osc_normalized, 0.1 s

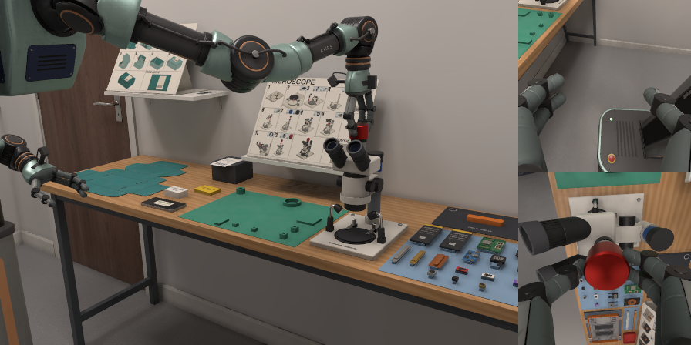R 555 -602 301, 4 -2 -100, 99 -13 4, 38, tips 0 -27 144, 12 27 146, -12 28 146. L 216 92 135, 0 -88 -47, -100 0 0, 91, tips 0 55 146, 12 -54 146, -12 -54 146. Base. Camera -616 -974 532, 84 47 -27, 48 -87 -3

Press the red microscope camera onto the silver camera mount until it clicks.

[-0.001, 0.002, -0.002, 0.000, 0.000, 0.000, 0.63, 0.000, 0.007, -0.008, 0.000, 0.006, 0.010, 0.000, 0.006, 0.011, -0.002, 0.003, 0.000, 0.000, 0.000, 0.000, -0.45, 0.000, 0.000, 0.000, 0.000, 0.000, 0.000, 0.000, 0.000, 0.000, 0.000, 0.000, 0.000]
